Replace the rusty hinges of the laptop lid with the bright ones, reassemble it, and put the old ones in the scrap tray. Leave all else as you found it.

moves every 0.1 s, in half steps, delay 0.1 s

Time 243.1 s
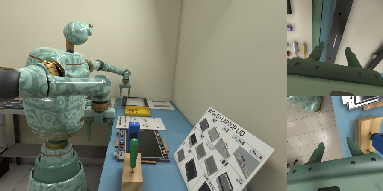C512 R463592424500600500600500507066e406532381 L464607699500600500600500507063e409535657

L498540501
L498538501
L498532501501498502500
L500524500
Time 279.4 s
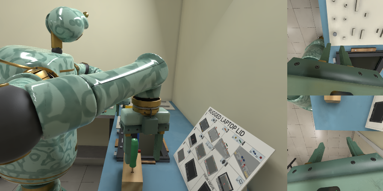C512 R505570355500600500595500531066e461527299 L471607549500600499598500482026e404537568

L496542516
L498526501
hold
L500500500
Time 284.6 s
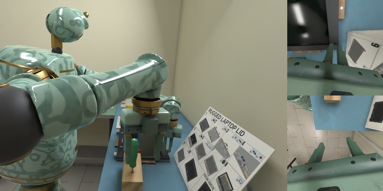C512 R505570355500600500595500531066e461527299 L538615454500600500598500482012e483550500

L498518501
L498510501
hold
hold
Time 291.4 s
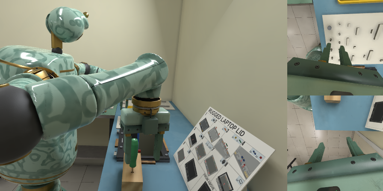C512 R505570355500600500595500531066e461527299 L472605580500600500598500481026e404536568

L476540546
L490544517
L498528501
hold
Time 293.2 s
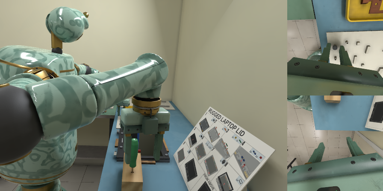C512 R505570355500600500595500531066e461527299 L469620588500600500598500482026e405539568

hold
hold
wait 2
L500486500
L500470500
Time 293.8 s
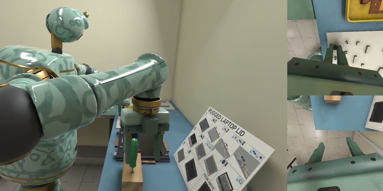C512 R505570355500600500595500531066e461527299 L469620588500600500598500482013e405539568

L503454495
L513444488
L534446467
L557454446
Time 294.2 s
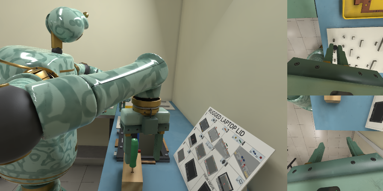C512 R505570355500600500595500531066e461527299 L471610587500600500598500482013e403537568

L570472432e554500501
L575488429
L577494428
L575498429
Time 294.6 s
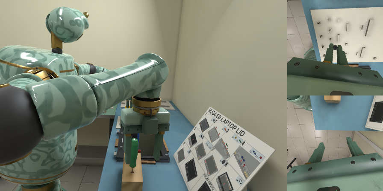C512 R505570355500600500595500531066e461527299 L486605572500600500598500481013e413537568

L575498429
L577498428
L577498426
L575498429
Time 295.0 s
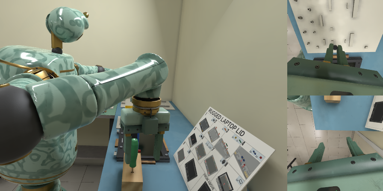C512 R505570355500600500595500531066e461527299 L502604557499600500598501482013e429539565

L575498429
L575498429
L575500427
L573504429
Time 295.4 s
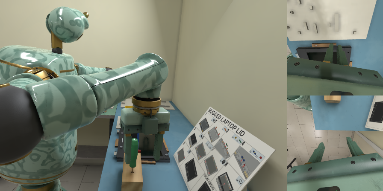C512 R505570355500600500595500531066e461527299 L518604542499600500598501482013e446541557

L565518438
L554532449
L531542470
L509542489
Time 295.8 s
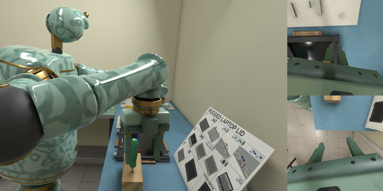C512 R505570355500600500595500531066e461527299 L531609529499600500598501481013e461544546

L500526500
L498508501
hold
hold
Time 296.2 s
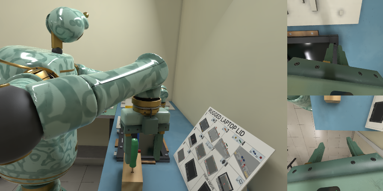C512 R505570355500600500595500531066e461527299 L532614529500600500598500482013e463547544

L498508501
L497518503
L496522501
L498518501
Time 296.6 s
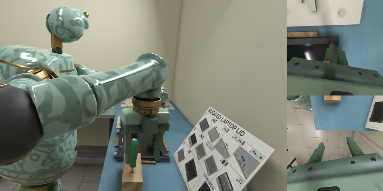C512 R505570355500600500595500531066e461527299 L532617529500600500598500481013e462548544

L500510500
hold
L498506501
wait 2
L498510501
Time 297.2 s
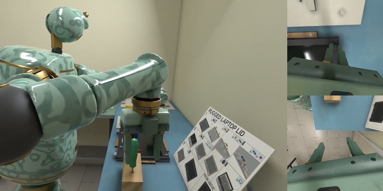C512 R505570355500600500595500531066e461527299 L532618529500600500598500481013e462549543

L498516501500500500500
hold
hold
hold
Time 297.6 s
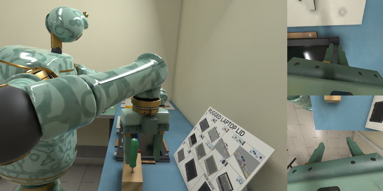C512 R505570355500600500595500531066e461527299 L531619529500600500598500482013e462550543

L499506502
L499502502500500500511
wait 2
L500498500
L500496500
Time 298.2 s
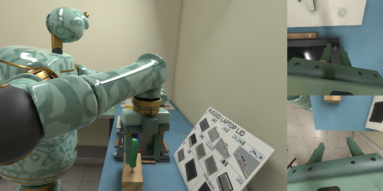C512 R505570355500600500595500531066e461527299 L532619529500600500598500482024e462550544

L500488500
L498480499
L498484499
hold
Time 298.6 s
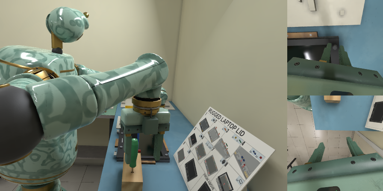C512 R505570355500600500595500531066e461527299 L532617529500600500598500482024e462548544

hold
L500500500500500500477
hold
hold
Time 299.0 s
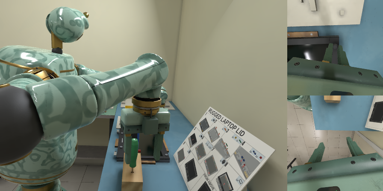C512 R505570355500600500595500531066e461527299 L531616529500600500598500482000e462548544

hold
hold
L500506500
L500514500
L500518500
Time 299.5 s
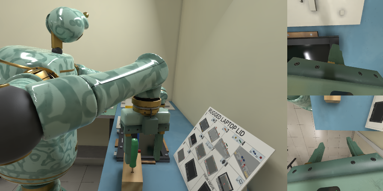C512 R505570355500600500595500531066e461527299 L532617529500600500598500482000e462548544

L498522501
L498528501
L498532501
hold
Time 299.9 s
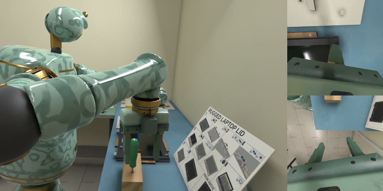C512 R505570355500600500595500531066e461527299 L532618529501600500598499482000e462549543

L498524501
hold
hold
L498498501
L495472497
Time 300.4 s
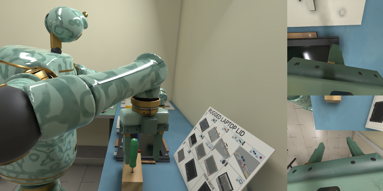C512 R505570355500600500595500531066e461527299 L532618529501600500598499482000e462550543

L479438483
L457418467500500500540
L442422456500500500540
L436430452500500500540e468460532
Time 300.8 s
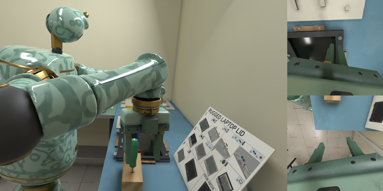C512 R505570355500600500595500531066e461527299 L526606524500600500598500481025e459544548

L433436448498500501521
L433438448499500502500
L442448458
L458462468
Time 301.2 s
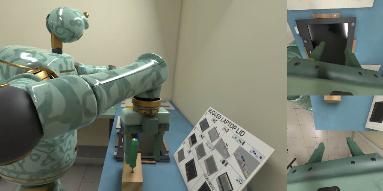C512 R505570355500600500595500531066e461527299 L512593514501600500598499481060e453537554

L476480482
hold
hold
hold
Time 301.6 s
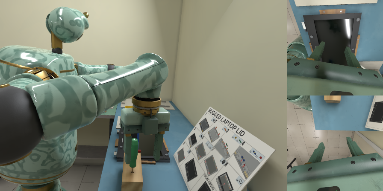C512 R505570355500600500595500531066e461527299 L508589510500600500598500481060e451535555

hold
hold
hold
hold
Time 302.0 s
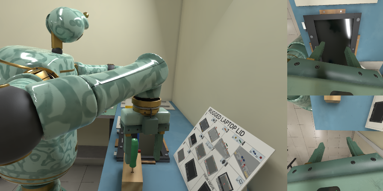C512 R505570355500600500595500531066e461527299 L508589510500600500598500481060e451535555

hold
hold
hold
hold
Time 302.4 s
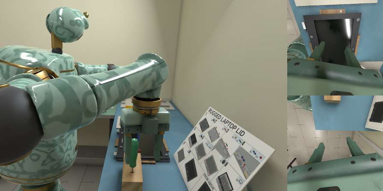C512 R505570355500600500595500531066e461527299 L508589510500600500598500481060e451535555

done
